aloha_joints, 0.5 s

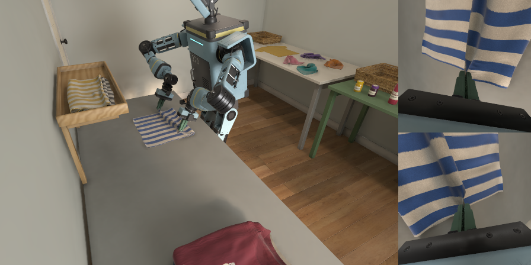R joints 84 29 -122 126 27 -78 25, 336 -113 855, 48 2 -88, 88 1 48, 2. L joints 77 50 -119 136 17 -78 15, 303 201 860, 47 -1 -88, -88 0 -47, 2. Torso joints 514. Base. Camera 715 1285 1611, -36 -75 -56, -90 44 0
[1.342, 0.868, -2.069, 2.381, 0.298, -1.354, 0.263, 0.02, 1.474, 0.503, -2.126, 2.203, 0.477, -1.367, 0.440, 0.02, 0.514, 0.000, 0.000, 0.000]

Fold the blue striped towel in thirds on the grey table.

[1.319, 0.850, -2.062, 2.303, 0.284, -1.300, 0.255, 0.01, 1.453, 0.492, -2.128, 2.132, 0.463, -1.325, 0.418, 0.00, 0.514, 0.000, 0.000, 0.000]
